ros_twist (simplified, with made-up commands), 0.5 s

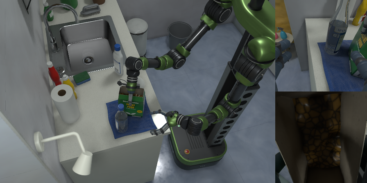R 647 64 1186, 0 0 -100, -33 -94 0, 81, tips 0 -50 145, 12 49 147, -12 49 147. L 564 266 1199, 93 -15 -34, -16 -99 0, 107, tips 0 63 146, 12 -61 147, -12 -61 147. Camera 793 910 2462, -12 -56 -82, -98 19 1

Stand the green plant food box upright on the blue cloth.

right_twist: {linear: {x: 0.001, y: 0.000, z: 0.000}, angular: {x: 0.00, y: 0.00, z: 0.00}}
right_gripper: {position: 0.107}
right_thumb: {thumb_x: 0.000, thumb_y: -0.025, thumb_z: 0.000}
right_index: {index_x: 0.000, index_y: 0.023, index_z: 0.000}
right_middle: {middle_x: 0.000, middle_y: 0.023, middle_z: 0.000}
left_twist: {linear: {x: 0.000, y: 0.000, z: 0.000}, angular: {x: 0.00, y: 0.00, z: 0.00}}
left_gripper: {position: 0.107}
left_thumb: {thumb_x: 0.000, thumb_y: 0.000, thumb_z: 0.000}
left_index: {index_x: 0.000, index_y: 0.000, index_z: 0.000}
left_middle: {middle_x: 0.000, middle_y: 0.000, middle_z: 0.000}
